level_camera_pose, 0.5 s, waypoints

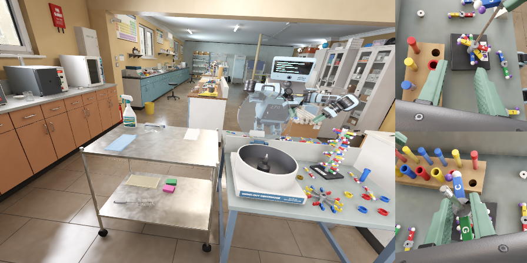R 792 363 1254, 17 74 -66, -97 1 -24, 23. L 908 367 1169, -64 74 20, 28 -1 96, 36. Base. Camera 618, 2 40 92, 100 -6 0
R698591563517574434403501476023 L727592542436574520528499596036 B500500500

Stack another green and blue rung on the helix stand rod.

R698622563517574434403501476000
